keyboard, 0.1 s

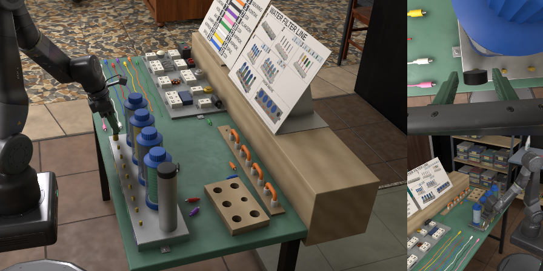R -276 866 1342, 29 95 9, 30 0 -95, 53. Base. Camera 957, 1 56 83, 100 -2 0

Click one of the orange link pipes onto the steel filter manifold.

> r18 z33
